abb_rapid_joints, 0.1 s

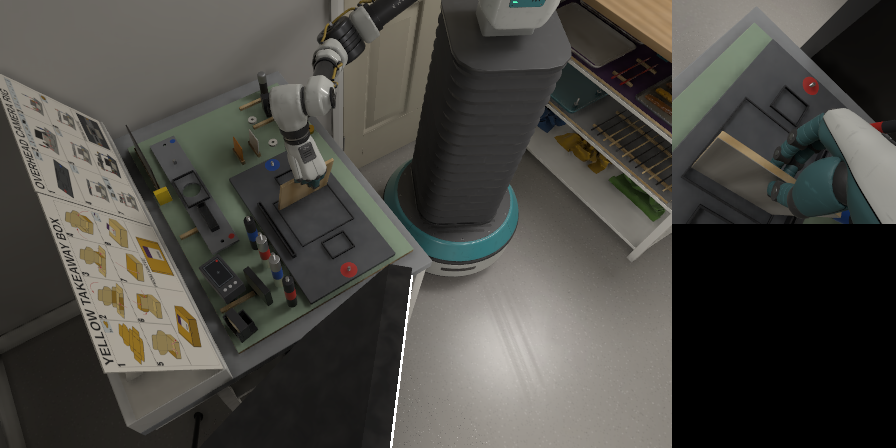R joints 26 57 81 65 -96 -38, 422 -558 962, -27 -19 -94, 79 51 -33, 4, tips 15 37 125, 24 56 125, 6 55 125, -10 43 56, -22 42 51. Torso joints 367. Base. Camera 1174 -509 1948, -53 1 -85, 4 100 -1
MoveAbsJ [26.2,57.3,81.5,65.2,-95.9,-38.3], vmax, fine, tool0;
g_MoveTo 3.7;
Set_thumb [14.5,36.7,125.0];
Set_index [23.8,55.6,124.9];
Set_middle [5.8,55.2,124.8];
Set_ring [-9.9,43.2,56.2];
Set_little [-21.8,41.7,51.0];
Set_torso [367.2];
Set_base [0.0,0.0,0.0];

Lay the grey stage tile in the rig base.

MoveAbsJ [28.6,55.7,78.6,63.9,-97.7,-40.0], vmax, fine, tool0;
g_MoveTo 0.0;
Set_thumb [15.0,48.4,121.0];
Set_index [23.1,51.9,123.7];
Set_middle [5.5,49.5,122.2];
Set_ring [-10.0,43.0,55.9];
Set_little [-21.5,41.7,51.0];
Set_base [-0.1,0.1,0.0];
